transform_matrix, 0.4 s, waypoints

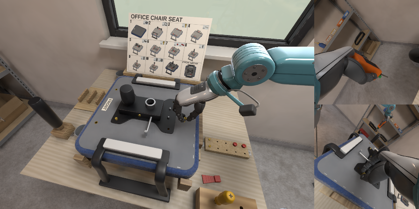R 396 -139 293, 0 -1 -100, 35 94 -1, 4, tips 15 37 124, 23 56 125, 6 55 125. L 583 599 300, -2 5 -100, -67 -74 -2, 35, tips 22 -21 124, 23 -72 126, 7 -69 125. Base. Camera 152 -11 646, 66 -9 -75, -14 -99 0
right matrix: -0.938 0.347 0.001 0.396 0.347 0.938 -0.012 -0.139 -0.005 -0.011 -1.000 0.293; gripper: 0.004; thumb: 0.015 0.037 0.124; index: 0.023 0.056 0.125; middle: 0.006 0.055 0.125
left matrix: 0.741 -0.672 -0.020 0.583 -0.670 -0.740 0.049 0.599 -0.048 -0.023 -0.999 0.300; gripper: 0.035; thumb: 0.022 -0.021 0.124; index: 0.023 -0.072 0.126; middle: 0.007 -0.069 0.125
base: 0.000 0.000 0.000

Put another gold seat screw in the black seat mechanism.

right matrix: -0.937 0.349 0.003 0.405 0.349 0.937 -0.005 -0.093 -0.005 -0.004 -1.000 0.260; gripper: 0.000; thumb: 0.015 0.039 0.124; index: 0.024 0.055 0.125
left matrix: 0.740 -0.672 -0.019 0.582 -0.671 -0.740 0.049 0.598 -0.047 -0.023 -0.999 0.301; gripper: 0.020; thumb: 0.022 -0.063 0.107; index: 0.021 -0.047 0.118; middle: 0.006 -0.051 0.117
